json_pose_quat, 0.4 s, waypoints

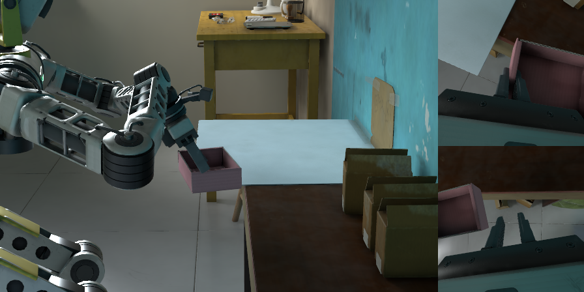R 430 -163 168, 47 0 -88, 0 -100 0, 26. L 478 92 101, 58 1 -81, 1 -100 0, 9. Base. Camera 152 -1618 631, 20 94 -28, 98 -22 -1
{"right": {"position": [0.430, -0.163, 0.168], "rotation": [0.000, 0.970, 0.002, 0.243], "gripper": 0.026}, "left": {"position": [0.478, 0.092, 0.101], "rotation": [0.002, -0.952, -0.005, -0.305], "gripper": 0.009}, "base": [0.000, 0.000, 0.000]}

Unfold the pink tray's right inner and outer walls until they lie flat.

{"left": {"position": [0.478, 0.091, 0.101], "gripper": 0.007}, "base": [0.000, 0.000, 0.209]}
